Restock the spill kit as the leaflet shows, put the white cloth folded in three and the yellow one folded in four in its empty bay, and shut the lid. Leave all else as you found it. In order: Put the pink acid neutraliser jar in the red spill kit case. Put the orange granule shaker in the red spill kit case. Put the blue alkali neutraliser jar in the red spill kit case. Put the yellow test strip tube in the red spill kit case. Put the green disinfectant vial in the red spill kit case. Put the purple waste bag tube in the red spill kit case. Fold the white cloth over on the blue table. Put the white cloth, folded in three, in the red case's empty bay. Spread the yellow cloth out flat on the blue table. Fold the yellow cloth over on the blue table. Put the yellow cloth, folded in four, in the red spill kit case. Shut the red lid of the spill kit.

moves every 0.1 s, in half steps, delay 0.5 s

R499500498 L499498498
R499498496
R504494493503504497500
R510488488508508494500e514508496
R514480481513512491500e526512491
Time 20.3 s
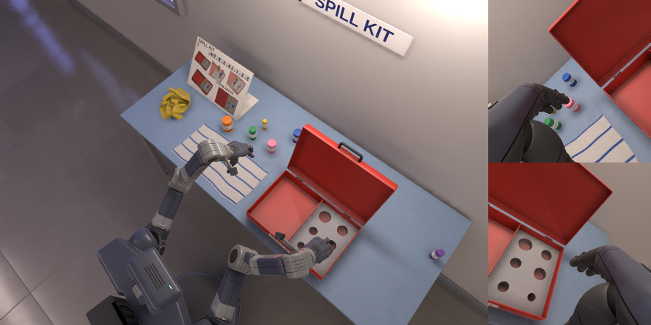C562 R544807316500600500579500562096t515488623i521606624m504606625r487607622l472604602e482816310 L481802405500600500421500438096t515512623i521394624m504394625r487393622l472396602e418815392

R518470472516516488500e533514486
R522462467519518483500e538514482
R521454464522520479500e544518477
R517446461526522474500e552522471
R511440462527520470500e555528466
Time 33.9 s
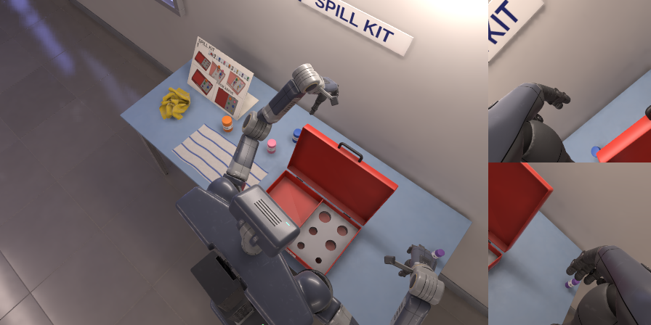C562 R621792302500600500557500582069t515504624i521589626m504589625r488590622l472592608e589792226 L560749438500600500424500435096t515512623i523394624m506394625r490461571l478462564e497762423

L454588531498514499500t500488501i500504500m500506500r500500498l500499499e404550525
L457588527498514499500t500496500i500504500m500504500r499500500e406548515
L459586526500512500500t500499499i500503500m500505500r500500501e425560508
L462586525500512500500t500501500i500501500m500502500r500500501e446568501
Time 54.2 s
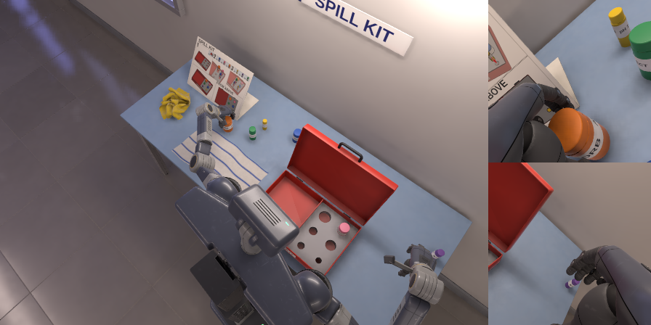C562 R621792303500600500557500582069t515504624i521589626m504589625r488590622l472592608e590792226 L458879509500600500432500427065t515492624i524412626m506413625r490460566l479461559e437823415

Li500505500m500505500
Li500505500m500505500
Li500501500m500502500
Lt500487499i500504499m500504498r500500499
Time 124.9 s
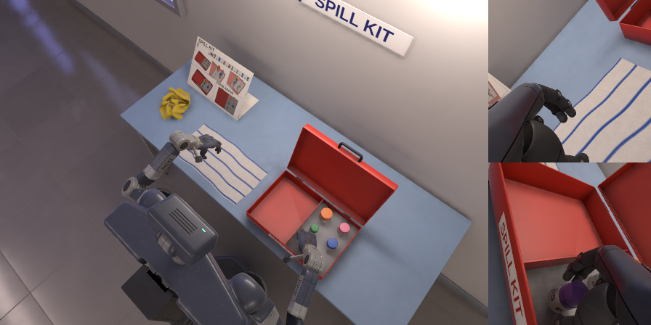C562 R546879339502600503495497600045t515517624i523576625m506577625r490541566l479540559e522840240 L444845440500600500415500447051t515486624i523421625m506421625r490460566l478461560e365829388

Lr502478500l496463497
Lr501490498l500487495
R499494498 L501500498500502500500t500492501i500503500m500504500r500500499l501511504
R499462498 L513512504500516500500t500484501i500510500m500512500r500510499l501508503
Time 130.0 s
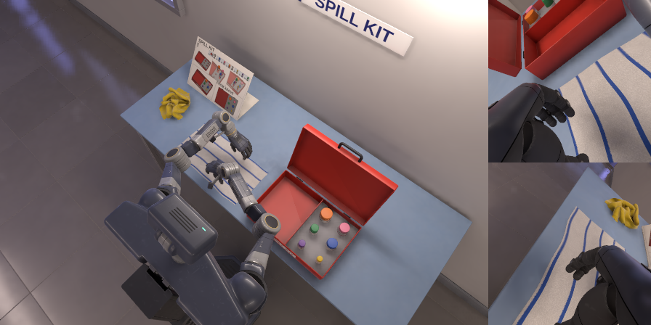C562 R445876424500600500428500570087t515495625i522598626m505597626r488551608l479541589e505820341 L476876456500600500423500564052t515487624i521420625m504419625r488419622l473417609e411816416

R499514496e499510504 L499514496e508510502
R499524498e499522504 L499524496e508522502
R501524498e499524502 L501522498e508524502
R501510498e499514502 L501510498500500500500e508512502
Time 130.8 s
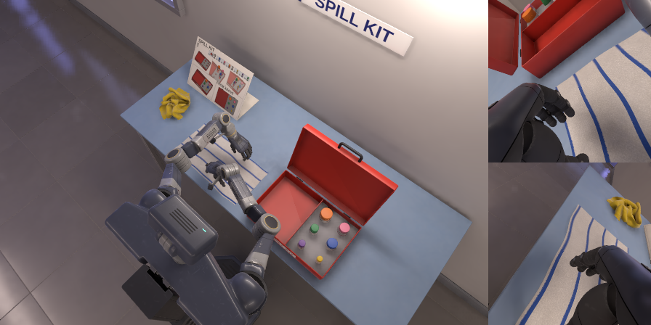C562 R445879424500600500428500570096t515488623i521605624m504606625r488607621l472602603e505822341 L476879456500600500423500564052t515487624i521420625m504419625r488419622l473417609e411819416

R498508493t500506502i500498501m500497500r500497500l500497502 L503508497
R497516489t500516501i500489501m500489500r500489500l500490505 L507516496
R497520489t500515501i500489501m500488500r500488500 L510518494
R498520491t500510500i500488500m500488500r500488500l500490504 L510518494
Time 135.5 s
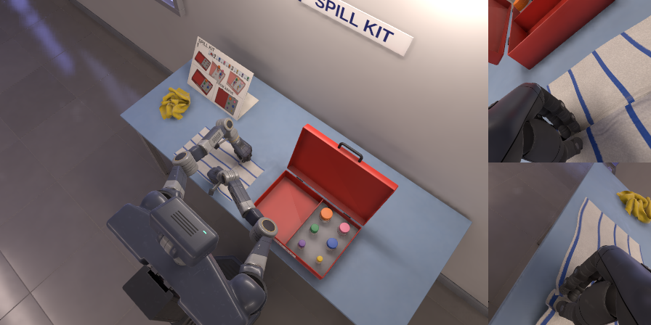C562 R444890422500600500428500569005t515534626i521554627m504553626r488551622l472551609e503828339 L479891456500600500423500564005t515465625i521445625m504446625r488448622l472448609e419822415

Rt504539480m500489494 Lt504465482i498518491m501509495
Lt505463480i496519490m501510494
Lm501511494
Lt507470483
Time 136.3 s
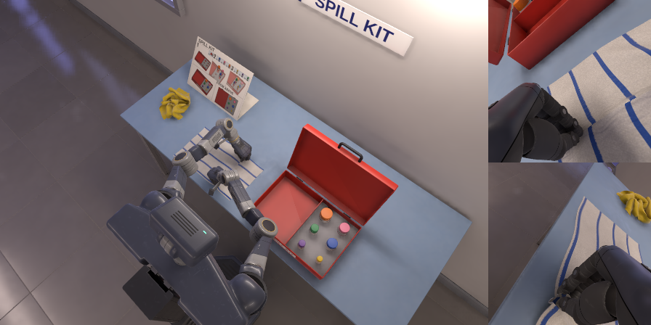C562 R444891423500600500428500569000t514540624i522552626m502551625r488547622l472549609e502828339 L478891456500600500423500564000t513453622i522453625m503452625r488453622l472451609e418823415

hold
L499490496
L499480496t507474485i497518491m503508496r500499500l500499500
L499484498t505488494i499505497m502500499r499492501l497491502
L499492498t502520503i502481502m499479502r498476502l498479503
Lt502535503i502463502m499462502r499467501l499468501
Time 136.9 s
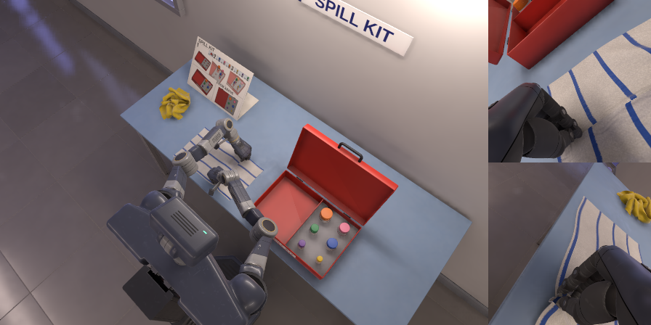C562 R444891422500600500428500569000t514540624i522552626m501550625r488547622l472549609e503828339 L478891456500600500423500564000t512450622i521454624m502453624r488454622l472451609e418823415

Lt502541504i500467501m500468502r500469499l502474499
Lt500529501i498479499m501485499r501482498l502483498
Li498491498m500494498r501492498l502491497
Lt500507499
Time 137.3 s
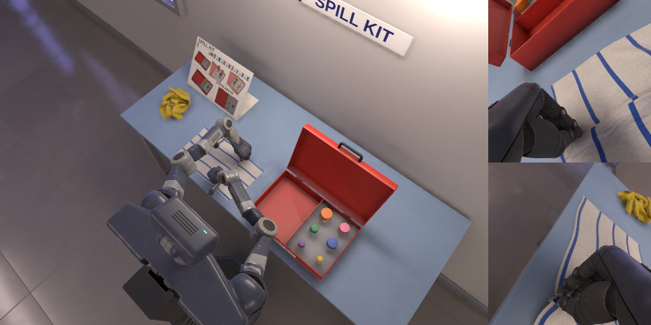C562 R444891423500600500428500569000t514540624i522552626m501550625r488547622l472549609e503828339 L478889456500600500423500564000t514451622i522453625m505451625r488451622l471449610e417822415

Lt500502500l501496499
Lt500501500
hold
hold
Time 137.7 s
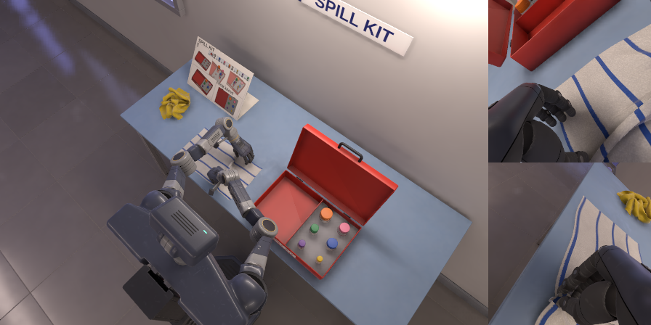C562 R444891423500600500428500569000t514540624i522552626m501550625r488547622l472549609e503828339 L478889456500600500423500564055t515488625i522418626m504417626r487415622l471416611e417822415

hold
hold
hold
hold
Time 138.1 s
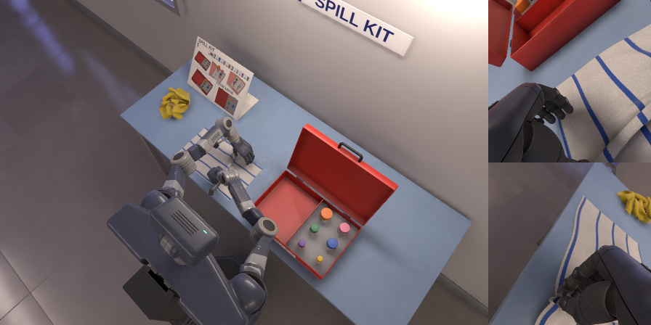C562 R444891423500600500428500569000t514540624i522552626m501550625r488547622l472549609e503828339 L478889456500600500423500564065t515494625i521413625m504414625r487413621l473412610e417822415

hold
hold
L503498497
hold
L501498498
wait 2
L499504496
L499512496
L501514498
L501512498
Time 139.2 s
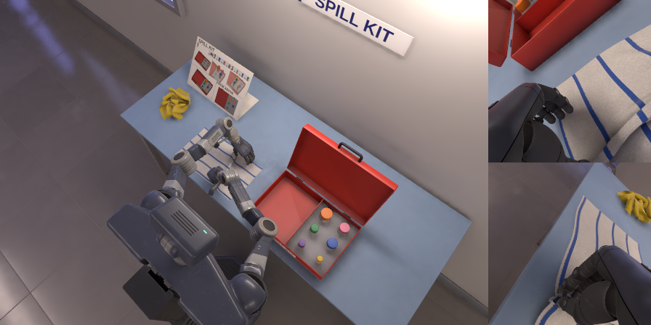C562 R444891423500600500428500569000t514540624i522552626m501550625r488547622l472549609e503828339 L479889456500600500423500564066t515494625i521413625m504413625r487413621l473411609e417822415

hold
Rt506535481
hold
Lt499499499
Lm500499500
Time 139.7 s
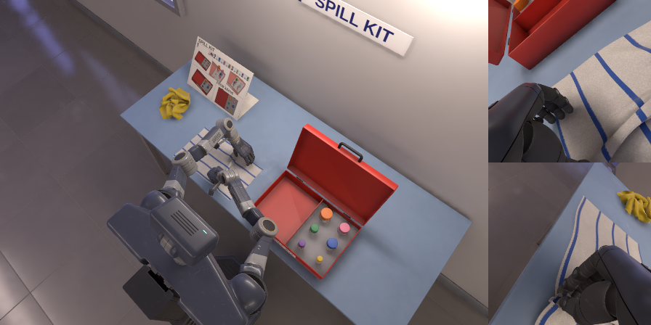C562 R444891423500600500428500569000t514540624i522552626m501550625r488547622l472549609e503828339 L479891456500600500423500564066t515494625i521413625m504414625r487413621l473411609e418823415

Lm500499501
L497506495
Lt499498500
Lt500492501i500506501m500505501r500505500l500503500
Lm500505500l500503500
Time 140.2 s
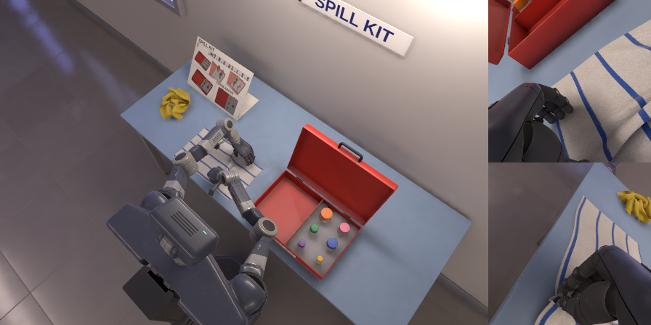C562 R444891422500600500428500569000t514540624i522552626m502550625r488547622l472549609e503828339 L479891456500600500423500564066t515494624i521413625m504413625r487413621l473411609e419823415

Li500506500m500505500r500505500l500502500
Li500504500m500505500r500505500l499499499
Li500505500m500505500r500505500l499497498
Lt500501500i500505500m500505500r500505500l499494498
Li500505500m500505500r500505500l499492498
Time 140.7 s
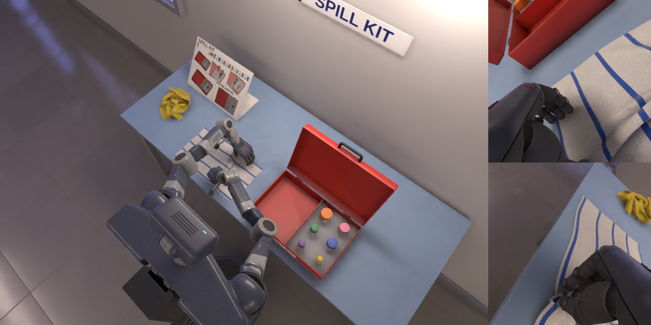C562 R444891422500600500428500569000t514540624i522552626m502550625r488547622l472549609e503828339 L479891456501600500423500564064t515492624i521414625m504414625r487414621l473412610e418823415

Li500506500m500505500r500505500
Li500506500m500505500r500505500
Li500506500m500505500r500505500
Li500506500m500505500r500505500
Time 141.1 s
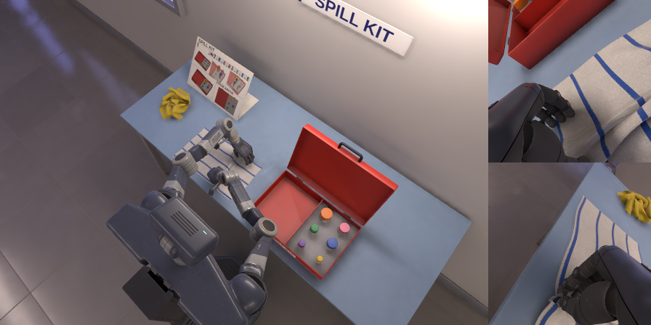C562 R444891422500600500428500569000t514540624i522552626m502550625r488547622l472549609e503828339 L479891456500600501423500564054t515489625i521421626m504420625r487421621l473418611e418823415

Li500506500m500505500r500505500
Li500506500m500505500r500505500
Li500506500m500505500r500505500
Li500506500m500505500r500505500
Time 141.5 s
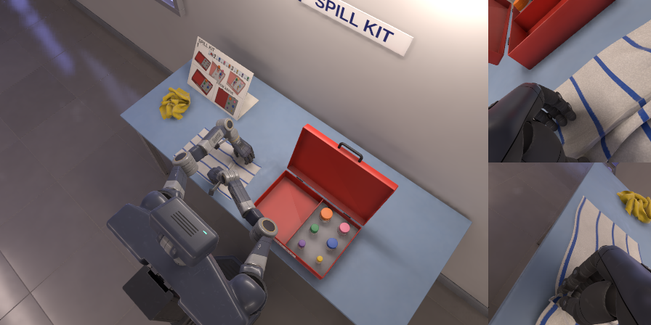C562 R444891422500600500428500569000t514540624i522552626m502550625r488547622l472549609e503828339 L479891456500600500423500564049t515490624i521427626m504427625r487427621l472410609e419823415

Li500506500m500505500r500505500
Li500507500m500505500r500505500
Li500507500m500505500r500505500
Li500507499m500505500r500505500
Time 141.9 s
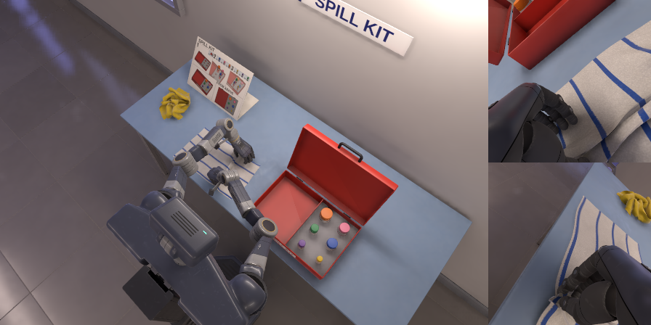C562 R444891422500600500428500569000t514540624i522552626m502550625r488547622l472549609e503828339 L479891456500600500423500564043t515490624i521434626m504433625r487433621l472410609e419823415

Li500507499m500505500r500505500
Li500506499m500505500r500505500
Lm500505500r500505500
Li500504499m500504500r500505500
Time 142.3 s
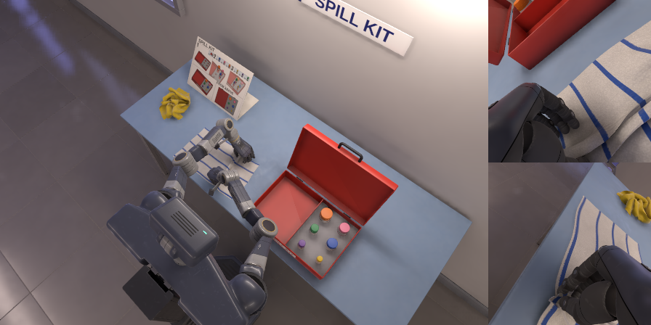C562 R444891422500600500428500569000t514540624i522552626m502550625r488547622l472549609e502828339 L479891456500600500423500564036t515490624i521441626m504439625r488440622l472410609e419823415

Lm500504500r500505500
Lm500504500r500504500
Lt501488500i499501500m500501500
Lt502473496i498508497m500503498
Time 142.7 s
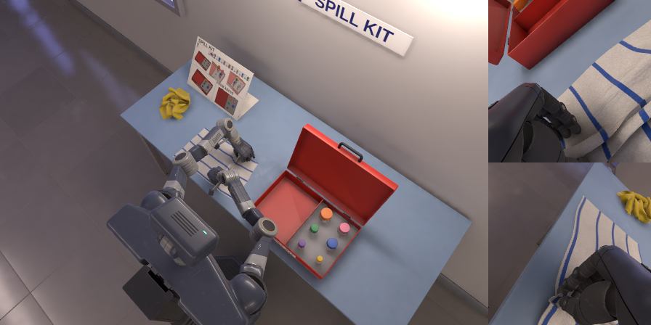C562 R444891422500600500428500569000t514540624i522552626m502550625r488547622l472549609e502828339 L479891456500600501423500564028t515490624i521449625m504446625r488446622l472410609e419823415

Lt503459490i498516493m501507496l500501500
L499506496t504461487i498518491m501510496
Lm501509496l500501500
Lt504470488l500502501
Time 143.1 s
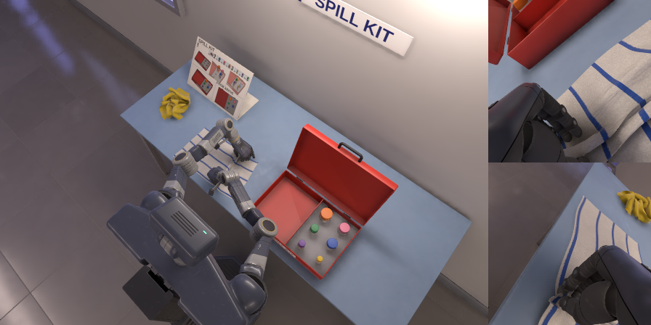C562 R444891422500600500428500569000t514540624i522552626m502550625r488547622l472549609e502828339 L479891456500600501423499564023t515490624i521453624m504451625r488452622l472410609e418823415

Lt504468487l500503501
Ll500502500
Ll501500500
Lt504468487l500499500
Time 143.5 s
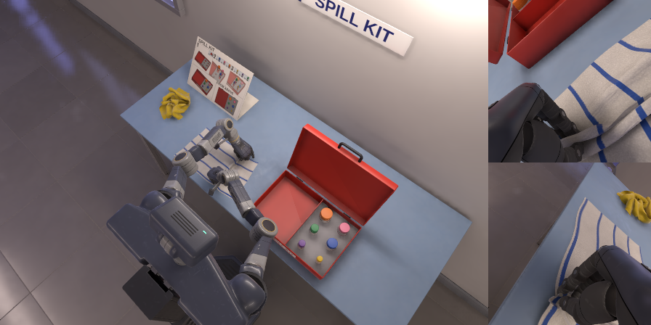C562 R444891422500600500428500569000t514540624i522552626m502550625r488547622l472549609e503828339 L478891456500600501423499564000t515471623i520457623m505455624r488453622l472411609e419823415

hold
Ll500499500
hold
hold
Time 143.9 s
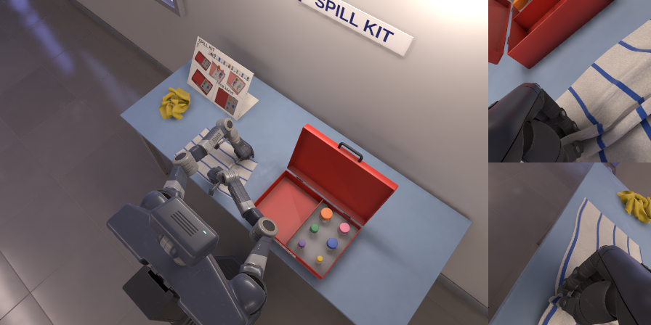C562 R444891422500600500428500569000t514540624i522552626m502550625r488547622l472549609e503828339 L479891456500600501423500564000t515470623i521456623m503456624r488453622l472414610e419823415

R501486496 L499484496
R501464496 L497460495
R501450496 L497446495
R501450496 L498448493e483482510
R501468496 L500468494
L499488496t503469486
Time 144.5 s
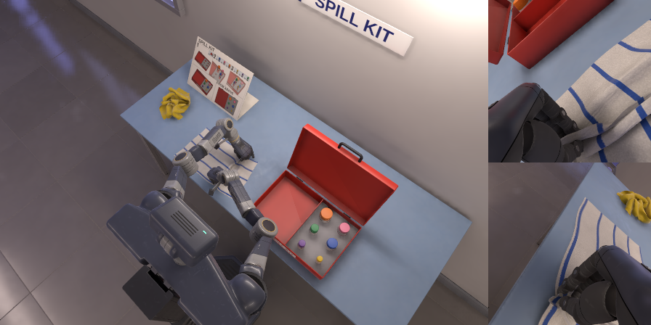C562 R444891422500600500428500569000t514540624i522552626m502550625r488547622l472549609e503828339 L479891456500600500423500564000t516469623i521456624m503456624r488453622l472412610e419823415

hold
hold
hold
hold
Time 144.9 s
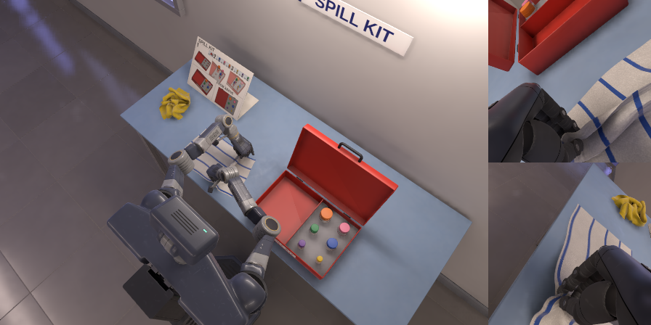C562 R445882422500600500428500569000t514540624i522552626m502550625r488547622l472549609e506826340 L478882456500600500423500564000t516468623i521455624m504457623r488453622l472412610e413821416

R505514491 L504514493
R510528488e506510493 L510528488
R512534489e504512493 L510534486
R511530491e502512492 L510532488
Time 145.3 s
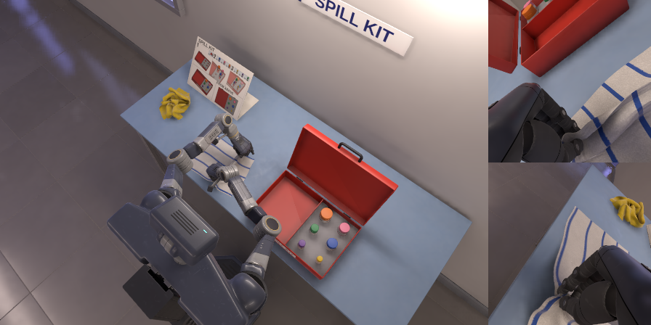C562 R445881422500600500428500569000t514540624i522552626m502550625r488547622l472549609e506825340 L478880456500600500423500564000t516468623i521454624m504457623r488453622l472412610e413820416

R505520491 L507518491
hold
hold
hold
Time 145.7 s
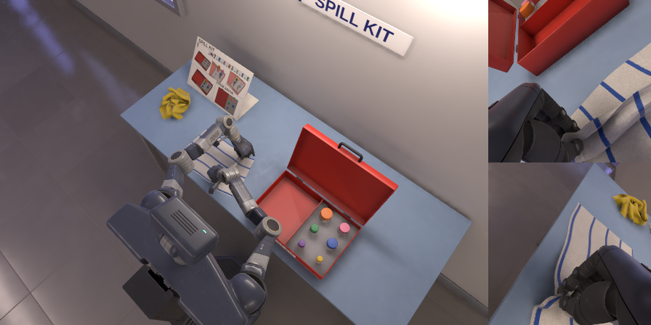C562 R446885421500600500428500569000t514540624i522552626m502550625r488547622l472549609e507827339 L480885454500600500423500564000t516468623i521454624m504457623r488453622l472412610e414821416

hold
hold
R501498496
hold
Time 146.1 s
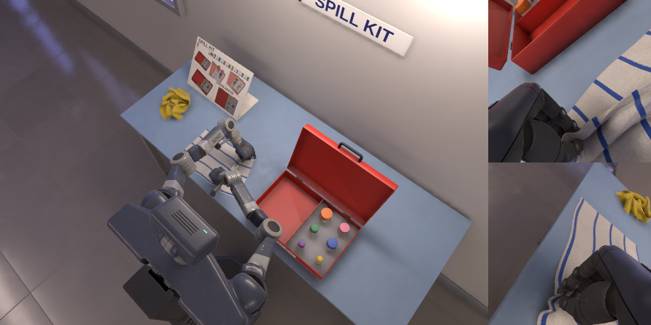C562 R447888420500600500428500569000t514540624i522552626m502550625r488547622l472549609e507828338 L481888454500600500423500564000t516468623i521454624m504457623r488453622l472412610e416823415

R501498496
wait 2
Rt505530484i497480491m503493496r499502500l500502500 Lt503473489i498514493m501502498r499498500
Rt503511494i498499498m502504499r499510501l498511501 Lt501488496i500495501m499489502r499490501l500502500
Rt502487500i499515500m501515500r499522501l499522501 Lt499506501i500480502m499479503r499479501l501510501
Rt501477502i500519500m501522501r499524500l501523500 Lt499515502i500474501m500476502r500479500l501511500
Rt501474502i500518499m501519500r501517499 Lt499519503m501483500r500485500l500505499
Rt500487501r501508499l502508499 Lt500510501i500488499m501487500r501494499
Rt500497500i500503499m500503500 Lm500493500r501494500l500499498
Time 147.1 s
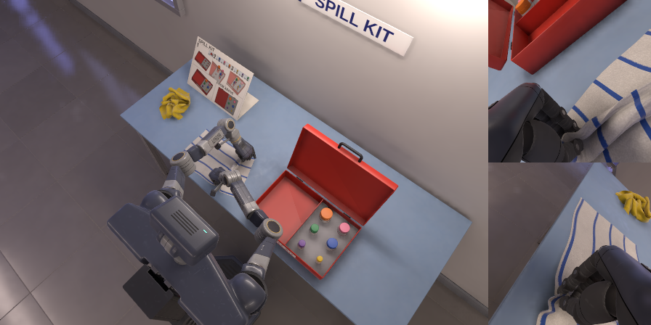C562 R447888420500600500428500569000t513541624i521553626m502551625r487548622l472550609e507828338 L481888454500600500423500564000t516467623i521454624m504456623r487452622l472412610e416823415

Rt500501500
Lm500499500r500497500
hold
hold
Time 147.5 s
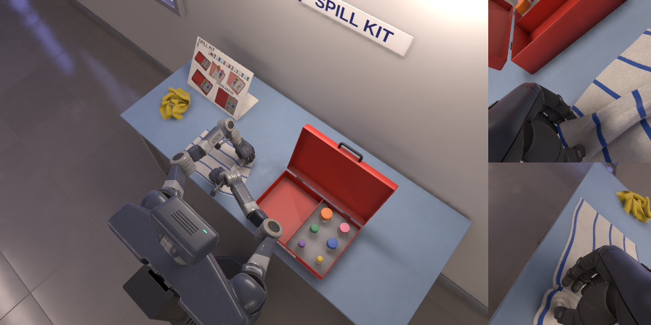C562 R447888420500600500428500569034t515522625i521571626m504571626r487572622l472574610e507828338 L481888454500600500423500564032t515478624i521430626m504432625r487431622l473424611e416823415

hold
R501472496 L499476498
R504448495500502500500t500505500i500496500m500495500r500496500l500497500 L499456496t500495500i500503500m500504500r500504500l500505500
R516444486500508500500t500506500i500495500m500494500r500495500l500496500 L503446488500496500500t500494500i500504500m500505500r500505500l500506500
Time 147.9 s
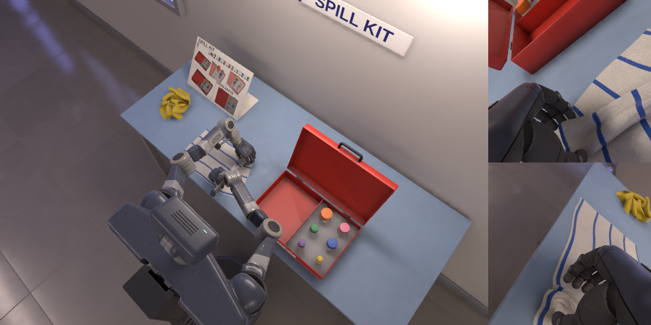C562 R447888420500600500428500569040t515519625i521574625m504575626r487575622l473577609e507828338 L481888454500600500423500564041t515481624i521425625m504426625r488425622l473423609e416823415

R530454475500516500500m500494500r500495500l500496500 L507448477500492500500i500504500m500505500r500505500l500506500
R545470467500524500500t500505500i500495500m500494500r500495500l500496500 L513464460500484500500t500495500i500504500m500505500r500505500l500505500e462510495
R553488461500530500500t500504500i500495500m500494500r500495500l500496500 L519480449500480500500t500496500i500504500m500505500r500505500l500505500
R558494458500532500500t500505500i500495500m500494500r500495500l500495500 L513490462500486500500t500496500i500504500m500505500r500505500l500505500
R552494463500530500500t500505500i500495500m500494500r500495500l500495500e543514460 L504496485t500495500i500504500m500505500r500505500l500505500
